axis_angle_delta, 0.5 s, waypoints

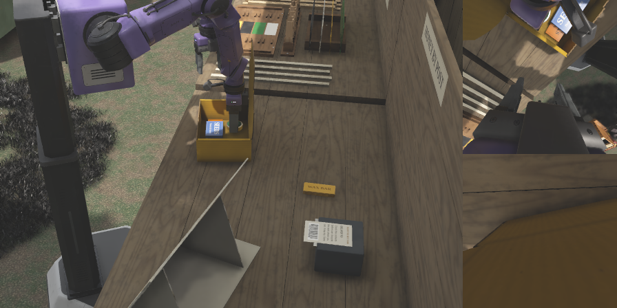R 458 -56 21, 0 0 -100, -33 -94 0, 62. L 422 92 162, 0 0 -100, -100 -6 0, 64. Base. Camera -69 -1600 1011, 26 78 -56, 95 -32 0

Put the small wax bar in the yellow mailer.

right position: -1.6 -2.8 12.9; rotation: -0.13 0.18 -0.97 0.3
left position: 0.0 0.0 0.0
base: 0.0 0.0 0.0
